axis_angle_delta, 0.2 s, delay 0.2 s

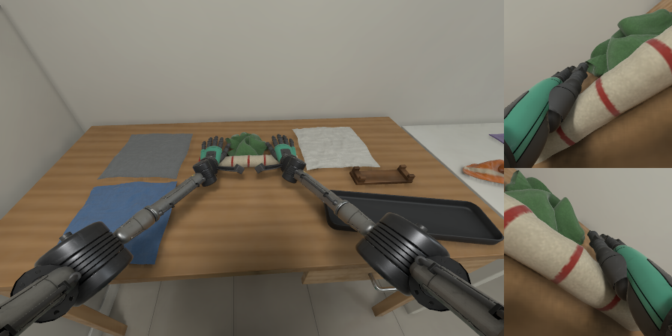R 731 -104 841, 47 1 -88, 88 4 47, 29, tips 55 104 74, 27 143 97, 4 153 101, -17 145 97, -40 123 85. L 719 131 841, 47 2 -88, -88 -4 -47, 30, tips 55 -104 74, 27 -144 97, 4 -153 102, -17 -145 97, -40 -123 85. Base. Head 0 40. Camera 106 0 1385, 73 0 -68, 0 -100 0

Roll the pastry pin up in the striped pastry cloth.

right position: 0.8 0.0 -0.2; rotation: -0.75 -0.66 -0.06 0.4; gripper: 3.0; thumb: 0.2 -0.1 0.0; index: 0.0 0.0 0.0; ring: 0.0 -0.1 0.1; little: 0.0 0.0 0.1
left position: 0.8 0.1 -0.1; rotation: 0.61 -0.79 -0.04 0.6; gripper: 3.0; thumb: 0.1 0.0 0.0; index: 0.0 0.0 0.0; middle: 0.0 0.1 0.0; ring: 0.0 0.1 0.0
base: 0.0 0.0 0.0
